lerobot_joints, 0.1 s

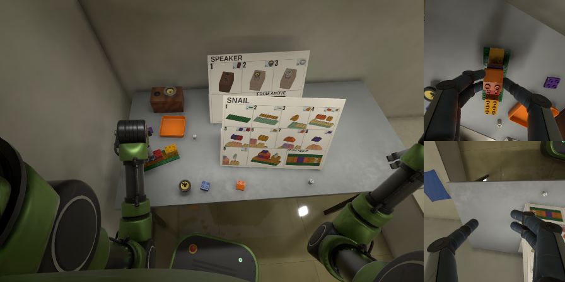R joints 30 15 129 -24 -97 -148, 474 -492 1013, 24 -11 -97, -31 93 -18, 56, tips 0 -37 146, 12 36 147, -12 36 146. L joints 16 -9 127 -12 -83 -162, 418 337 838, -4 -3 -100, 81 58 -5, 25, tips 0 19 144, 12 -23 146, -12 -23 146. Torso joints 570. Base. Head 12 59. Camera 99 13 1560, 50 11 -86, 21 -98 0
{"right_j1.pos": 29.7, "right_j2.pos": 15.1, "right_j3.pos": 129.3, "right_j4.pos": -23.9, "right_j5.pos": -96.6, "right_j6.pos": -148.3, "right_grip.pos": 44, "right_thumb_x.pos": 0.0, "right_thumb_y.pos": -37.0, "right_thumb_z.pos": 145.7, "right_index_x.pos": 11.5, "right_index_y.pos": 36.0, "right_index_z.pos": 146.5, "right_middle_x.pos": -11.5, "right_middle_y.pos": 35.7, "right_middle_z.pos": 146.4, "left_j1.pos": 15.8, "left_j2.pos": -8.7, "left_j3.pos": 127.0, "left_j4.pos": -12.0, "left_j5.pos": -83.0, "left_j6.pos": -162.4, "left_grip.pos": 20, "left_thumb_x.pos": 0.0, "left_thumb_y.pos": 19.2, "left_thumb_z.pos": 143.8, "left_index_x.pos": 11.5, "left_index_y.pos": -22.9, "left_index_z.pos": 146.0, "left_middle_x.pos": -11.5, "left_middle_y.pos": -22.6, "left_middle_z.pos": 146.4, "t1.pos": 570.0, "forward.pos": 0.0, "left.pos": 0.0, "turn_left.pos": 0.0, "pan.pos": 11.9, "tilt.pos": 59.0}

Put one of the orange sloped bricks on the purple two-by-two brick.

{"right_j1.pos": 29.7, "right_j2.pos": 15.1, "right_j3.pos": 129.3, "right_j4.pos": -23.9, "right_j5.pos": -96.6, "right_j6.pos": -148.3, "right_grip.pos": 45, "right_thumb_x.pos": 0.0, "right_thumb_y.pos": -36.9, "right_thumb_z.pos": 145.7, "right_index_x.pos": 11.5, "right_index_y.pos": 36.2, "right_index_z.pos": 146.5, "right_middle_x.pos": -11.5, "right_middle_y.pos": 36.5, "right_middle_z.pos": 146.4, "left_j1.pos": 15.6, "left_j2.pos": -9.1, "left_j3.pos": 126.5, "left_j4.pos": -11.8, "left_j5.pos": -81.9, "left_j6.pos": -162.3, "left_grip.pos": 8, "left_thumb_x.pos": 0.0, "left_thumb_y.pos": -8.9, "left_thumb_z.pos": 129.7, "left_index_x.pos": 11.5, "left_index_y.pos": 4.8, "left_index_z.pos": 135.1, "left_middle_x.pos": -11.5, "left_middle_y.pos": 5.3, "left_middle_z.pos": 134.5, "t1.pos": 570.0, "forward.pos": -0.2, "left.pos": 0.1, "turn_left.pos": 0.0, "pan.pos": 11.8, "tilt.pos": 59.0}
